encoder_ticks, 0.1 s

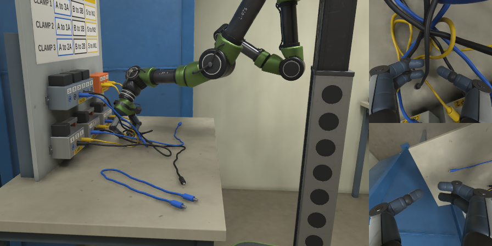R joints 6 -17 137 -36 -95 -102, 400 -311 222, 34 2 -94, -3 100 1, 26, tips 0 -22 130, 12 21 130, -12 21 131. L joints -11 22 62 -40 -78 -98, 610 185 35, -3 1 -100, 42 91 -1, 22, tips 0 20 129, 12 -19 131, -12 -19 131. Torso joints 770. Base. Camera 23 1288 405, 29 -92 -25, -95 -30 1
2114,1857,3612,1633,972,889,26,0,-22,130,12,21,130,-12,21,131,1920,2304,2754,1597,1155,934,22,0,20,129,12,-19,131,-12,-19,131,770,0,0,2048

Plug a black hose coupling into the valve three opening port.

2113,1857,3612,1633,972,889,25,0,-22,130,12,21,130,-12,21,130,1919,2302,2754,1591,1158,935,12,0,15,129,12,-14,131,-12,-14,131,770,0,0,2048
